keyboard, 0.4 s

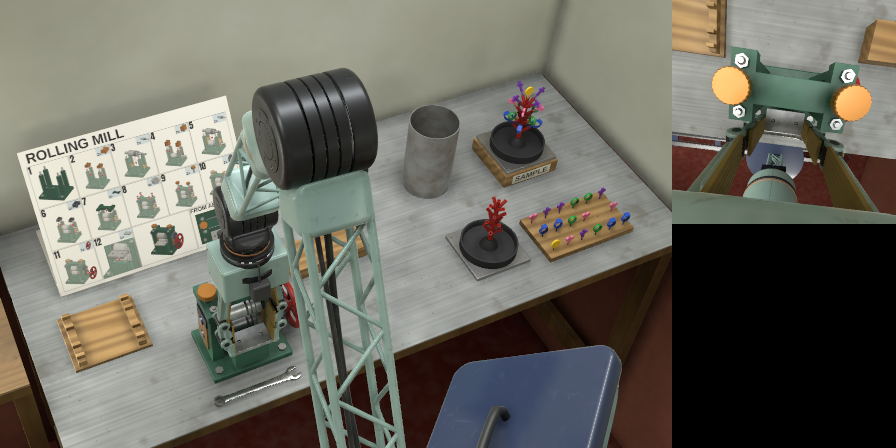R -89 1513 1087, 1 100 -2, 90 0 44, 71. Base. Camera 1611, 3 74 67, 100 -4 0

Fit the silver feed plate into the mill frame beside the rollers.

> z15
